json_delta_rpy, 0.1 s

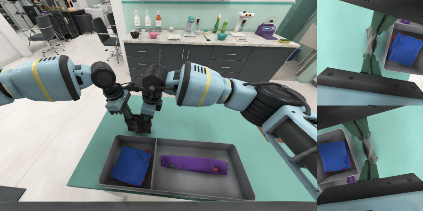R 490 52 955, 7 21 -98, 99 -14 4, 4. L 500 131 954, 0 -23 -97, -99 14 -3, 4. Base. Head 0 46. Camera 178 0 1348, 70 0 -72, 0 -100 0

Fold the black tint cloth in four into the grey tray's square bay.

{"left": {"position": {"x": -0.7, "y": -0.5, "z": -0.6}, "rotation": {"roll": 0.0, "pitch": 0.3, "yaw": 0.2}}}
